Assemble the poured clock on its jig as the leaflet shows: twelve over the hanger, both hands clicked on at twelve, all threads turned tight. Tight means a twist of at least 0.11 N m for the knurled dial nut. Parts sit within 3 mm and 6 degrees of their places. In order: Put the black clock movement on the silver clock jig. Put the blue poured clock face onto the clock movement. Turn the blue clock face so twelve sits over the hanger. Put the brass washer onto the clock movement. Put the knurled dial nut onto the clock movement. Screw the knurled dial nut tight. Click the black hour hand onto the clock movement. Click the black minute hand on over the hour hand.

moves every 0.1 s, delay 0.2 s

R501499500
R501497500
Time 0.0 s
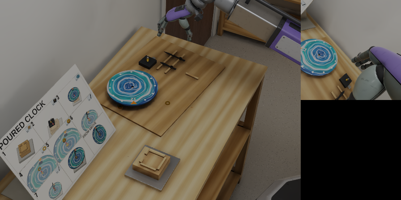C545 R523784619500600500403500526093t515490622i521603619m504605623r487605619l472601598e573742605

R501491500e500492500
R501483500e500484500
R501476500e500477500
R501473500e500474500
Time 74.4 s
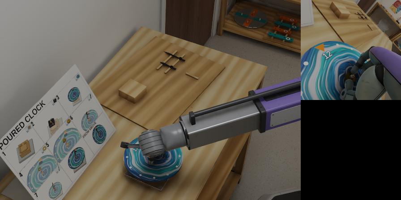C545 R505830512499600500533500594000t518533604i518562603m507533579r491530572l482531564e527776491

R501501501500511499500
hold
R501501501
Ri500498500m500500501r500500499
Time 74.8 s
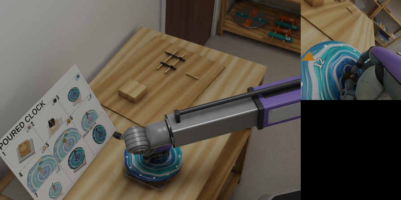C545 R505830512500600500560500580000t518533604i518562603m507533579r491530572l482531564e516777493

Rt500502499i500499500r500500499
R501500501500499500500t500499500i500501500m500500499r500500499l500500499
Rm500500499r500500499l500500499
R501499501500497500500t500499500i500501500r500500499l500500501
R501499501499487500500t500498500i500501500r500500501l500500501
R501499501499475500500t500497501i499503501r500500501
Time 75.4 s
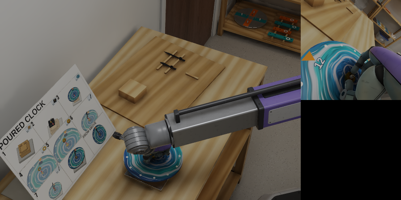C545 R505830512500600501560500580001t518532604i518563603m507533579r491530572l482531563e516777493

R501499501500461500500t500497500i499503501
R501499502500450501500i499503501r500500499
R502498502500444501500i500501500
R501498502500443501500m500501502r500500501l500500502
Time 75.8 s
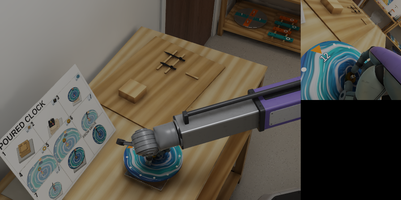C545 R505830512501600500529500596005t518529605i518566604m507533578r491530572l482531564e524776491

R501498501500443501500m500501503r500500503l500501502
R501499501500443501500t499500500i500500501r500501504l500501502
R501499501500442502500m500501503l500501502
R500499502499443502500m500501503r500501503l500500505
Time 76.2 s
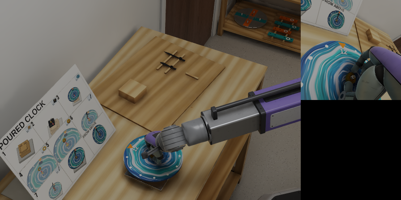C545 R505830513501600500450501587007t518528604i518567604m507534580r492530573l482531565e545776497

R500498502499446501500l500500504
R499498502499449501500m499501503l500500504
R499498502499449501500m499501503
R499498502498450501500
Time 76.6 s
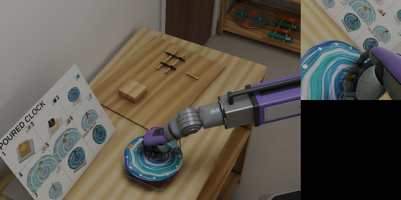C545 R505830513502600501403501523007t518528604i518567605m507535583r492531577l482532569e557775513

R499498501498448501500m500501502
R499498500498445500500
R499498500498444500500
R499498500498443500500
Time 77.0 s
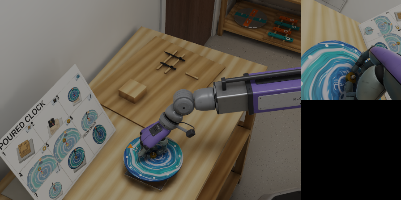C545 R504830513501600502413501450008t518528604i518567605m506536586r492532578l482532570e551776529

R499498500498442499500
R499498500499442499500
R500498500499443499500
R501498500500443499500
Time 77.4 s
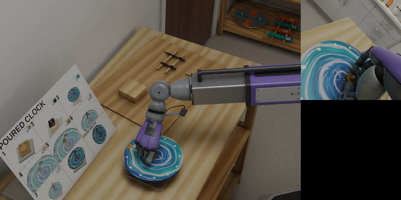C545 R504830512499600501478501402008t518528604i518567605m506536587r492532578l482532571e532776538

R501498500500447498500t500503500i500497500
R500499500500455498500t500505500i500495499
R500500500500467498500
R501500500500483499500t500501500i500499500
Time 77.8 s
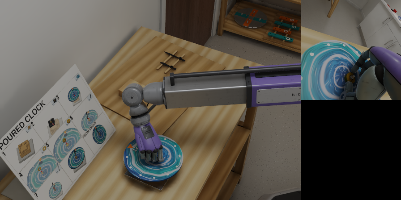C545 R504830512499600500555501417007t518529604i518566605m506536587r492532578l482532571e511776533

R501499500500501499500t500501498i501496498m500500499r500499499l501500499
R501499501500518500500t501506496i502492495m500498496r500499496l501500497
R501500501500533500500t501510495i502488494l502499496
R501499502500546500500i502490495m500498496r500499496l502499496
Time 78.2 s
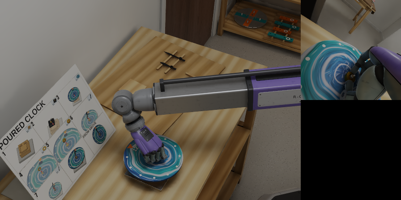C545 R504830512500600500576500434004t518531604i518564605m506536586r492532578l482532570e506777528

R501499502500554500500t501512495i502490495m500498496r500499496l502500496
R501500502499557500500m500498496r500499496l501499496
R502500502499557501500i501491496m500499496r500499496l501499496
R502500501500557501500m500499496r500499496l501499496
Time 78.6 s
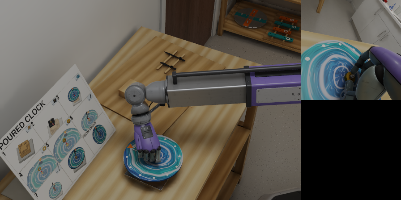C545 R504830512500600501524501403001t518531604i519561603m506534582r492530574l483531565e518777537

R502501501500558501500m501499496r500499496
R502501501500558501500t501512493m501499496r500499496l501500497
R503501501500556501500t500511493i501492497m500499496r500499496
R503501501501553501500t500508495i501495499m500500497r500500496l500501499
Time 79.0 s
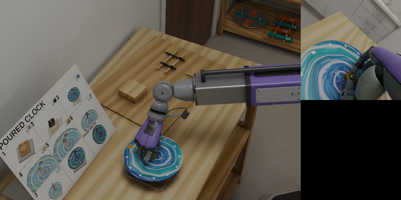C545 R504830513501600500445501417000t518532605i519561603m507532577r492529570l484530560e540776537

R502501500501551501500t499504497i500498501m500501499r500501498l500501501
R502501500501549501500i500498501m500501502r499501500l500501504
R502501500501550501500m500501505r499501502l500501505
R501502500501552500500r499501503l500501505
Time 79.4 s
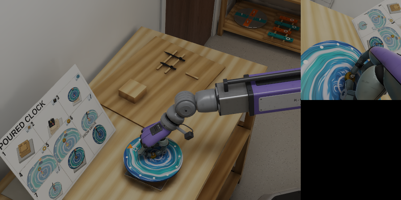C545 R504830513501600500402501480000t518533605i519562603m507532573r492529566l483530558e555775524

R501502500501555500500t500503497m500501504
R501502500501557500500r500500501l500500503
R501501500501558500500
R500501500501557499500
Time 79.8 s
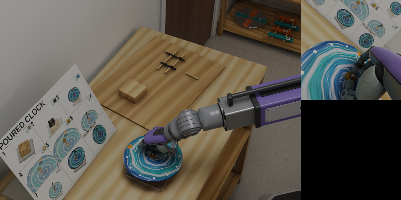C545 R505830513500600499415501552000t518533604i518562604m507533578r491530571l483531562e555776507

R500501500501558499500
R500502500501558499500
R500502500500558499500
R500501500500551498500
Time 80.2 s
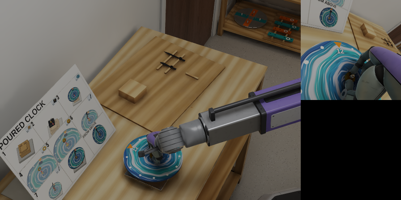C545 R505830512499600499481501598000t518533604i518562604m507533579r492530572l482531563e539776493

R500501500500541498500
R500501501500527499500
hold
hold
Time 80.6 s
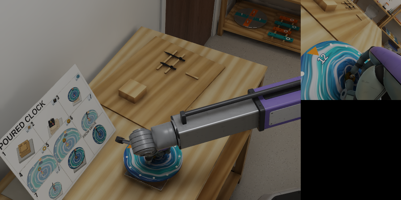C545 R505830512499600500551500586000t518533604i518562604m507533579r492530572l482531563e519777492

R501501501i500498500m500500501
R501500501t500502499i500499500r500500499
R501500501499499500500t500499500i500501500m500500499r500499500l501500500
R501500501499496500500m500500499r499500500l500500499
R501499501500485500500t500499500i500501500r500500499l499500500
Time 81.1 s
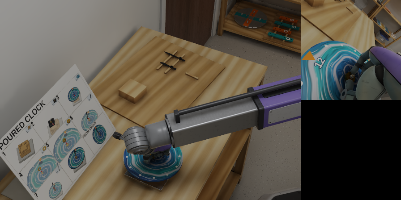C545 R505830512500600500560500580000t518533604i518562604m507533579r492530572l482531563e516777493

R501499501500472500500t500499500i500501501r500501500l500500501
R501499501500458500500t500497500i500502501l500500501
R501499501500449500500t500497500i499503501
R501499501500444501500t500497500i499503500
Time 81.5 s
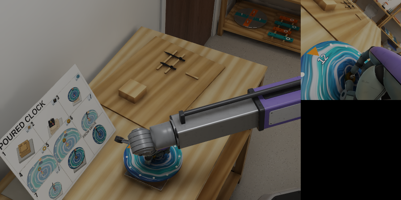C545 R505830512500600500541500591002t518531604i518564604m507533578r491530572l482531563e521776492

R501499502500443501500
R501499502500442501500m500501502r500500501l500500501
R501499502500443501500m500501503r500500502l500501503
R501499501499442501500t500501500m499502504r500501503l501500504
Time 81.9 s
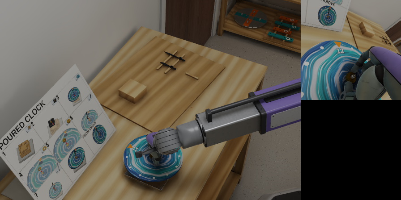C545 R505831512501600500465501594007t518528604i518567605m507533578r492530572l482531564e542776495

R500498502499444502500m499501503r500501503l501501504
R500498502499446502500m499501503r500501503l500501504
R500498502499449501500m500501503
R499498502499450501500m500501503r500500501
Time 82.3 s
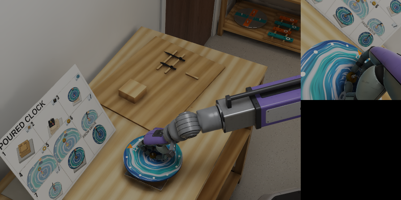C545 R505831512502600501407501537008t518528604i518567605m507535582r492531576l482531567e556776510

R499498502498451501500m500501503l500501502
R499498501498449501500
R499498500498446500500
R499498500498443500500
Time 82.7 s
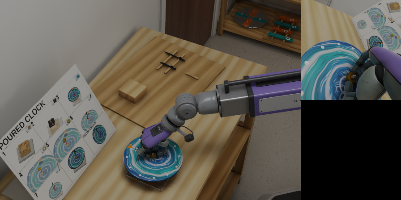C545 R505831513501600502406501465008t518529604i518568605m506536585r492532578l482532570e554776526

R499498500498443500500
R499498500499443499500
R499498500499443499500
R500498500499443498500
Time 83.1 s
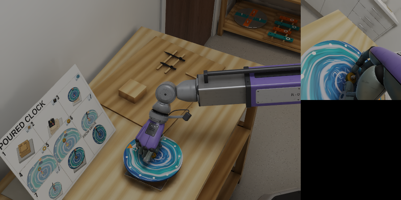C545 R504831512499600501460501408008t518529604i518568605m506536586r492532578l482532570e537776537

R501498500499443498500
R501498499500447498500t499503500i500497500
R501499499500456499500t500505500i501496500
R501499500500469499500i501496500
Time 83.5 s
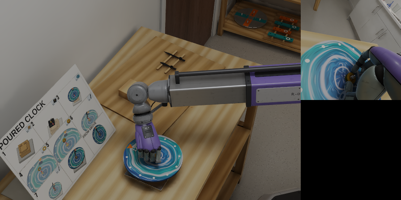C545 R504831512499600500541501409008t518529604i518568605m506536586r492532578l482532570e515777535

R501500501t500498500i501495500
R501500500500503499500t500499499i500499499
R500499500500519499500t500503497i501495497m500499498r500499498l501499498
R500499502500534500500t500510495i501492495m500498496r500499496l501499496
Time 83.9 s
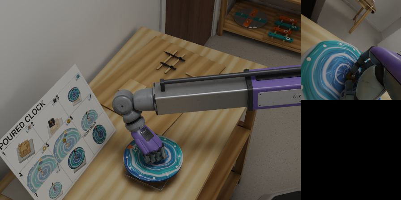C545 R504831512499600500577500436004t518531605i518564605m506536586r492532578l482532570e506777527

R500499502500547500500t501508497i501493497l502499496
R501499502500554500500t501508497i501493497m500498496r500499496l502500496
R501499502499557500500t501509496i502492496m500498496r500499496l502500496
R502499501499557501500t501510495i502491495m500499496r500499496l501499496
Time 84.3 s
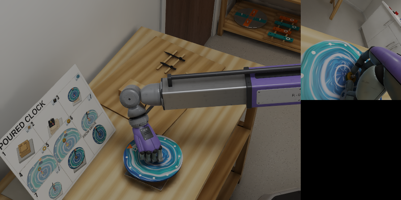C545 R504831512500600501542501409002t518531603i518563604m506534583r492531575l482531567e514777535

R502499501500556501500m500499496r500499496l501499496
R502499501500557501500m500499496r500499496l500499496
R502500501500558501500i501491496m500499496r500499496
R502500501501556501500m500499496r500499496l500500497
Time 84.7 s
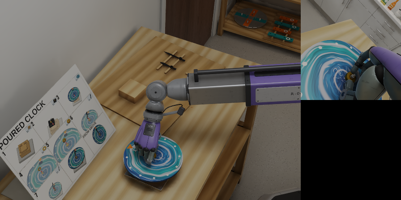C545 R504831513501600500462501407001t518532604i519562603m506533579r492530571l484531562e535777538

R502500500501552501500m500499496r500499496
R502500500501548502500
R502499500501542502500m500500497r500500497l500501499
R501499500501534501500
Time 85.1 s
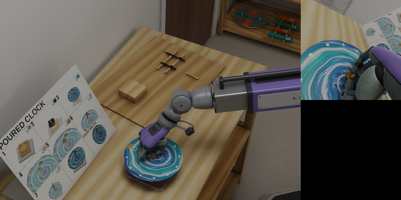C545 R504831513502600500407502463000t518532604i519562603m507532574r492528567l483530558e553776527

R500500500501520501500
Rm500501498r500501498l501500500
hold
hold
